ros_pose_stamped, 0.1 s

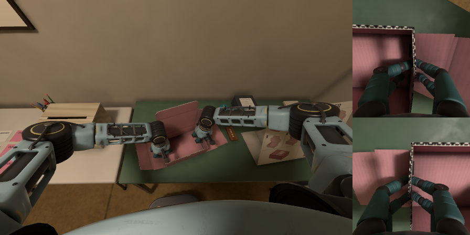R 427 -192 27, 0 0 -100, -24 97 0, 0, tips 18 -9 131, 19 5 127, -19 7 126, -19 -7 126. L 376 28 30, 0 0 -100, -24 97 0, 0, tips 17 12 131, 19 -2 123, -19 -23 131, -19 23 131. Base. Head -8 55. Camera 124 -11 702, 57 -8 -82, -14 -99 0
right_pose: {position: {x: 0.4269, y: -0.1919, z: 0.0269}, orientation: {x: -0.118, y: 0.993, z: -0.001, w: 0.001}}
right_gripper: {position: 0.0000}
right_thumb: {thumb_x: 0.0182, thumb_y: -0.0094, thumb_z: 0.1313}
right_index: {index_x: 0.0186, index_y: 0.0047, index_z: 0.1266}
right_middle: {middle_x: -0.0186, middle_y: 0.0071, middle_z: 0.1265}
right_ring: {ring_x: -0.0186, ring_y: -0.0066, ring_z: 0.1263}
left_pose: {position: {x: 0.3763, y: 0.0281, z: 0.0300}, orientation: {x: 0.121, y: -0.993, z: -0.002, w: 0.002}}
left_gripper: {position: 0.0000}
left_thumb: {thumb_x: 0.0168, thumb_y: 0.0120, thumb_z: 0.1310}
left_index: {index_x: 0.0186, index_y: -0.0022, index_z: 0.1234}
left_middle: {middle_x: -0.0186, middle_y: -0.0225, middle_z: 0.1311}
left_ring: {ring_x: -0.0186, ring_y: 0.0226, ring_z: 0.1313}
base: {forward: 0.0000, left: 0.0000, turn_left: 0.000}
head: {pan: -0.137, tilt: 0.960}

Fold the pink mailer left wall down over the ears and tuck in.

right_pose: {position: {x: 0.4270, y: -0.1920, z: 0.0252}, orientation: {x: -0.119, y: 0.993, z: -0.001, w: -0.002}}
right_gripper: {position: 0.0005}
right_thumb: {thumb_x: 0.0181, thumb_y: 0.0020, thumb_z: 0.1272}
right_index: {index_x: 0.0186, index_y: -0.0053, index_z: 0.1211}
right_middle: {middle_x: -0.0186, middle_y: -0.0055, middle_z: 0.1200}
right_ring: {ring_x: -0.0186, ring_y: 0.0058, ring_z: 0.1199}
left_pose: {position: {x: 0.3762, y: 0.0287, z: 0.0278}, orientation: {x: 0.120, y: -0.993, z: 0.000, w: 0.000}}
left_gripper: {position: 0.0201}
left_thumb: {thumb_x: 0.0168, thumb_y: 0.0230, thumb_z: 0.1290}
left_index: {index_x: 0.0186, index_y: -0.0132, index_z: 0.1274}
left_middle: {middle_x: -0.0186, middle_y: -0.0234, middle_z: 0.1318}
left_ring: {ring_x: -0.0186, ring_y: 0.0226, ring_z: 0.1304}
head: {pan: -0.136, tilt: 0.960}
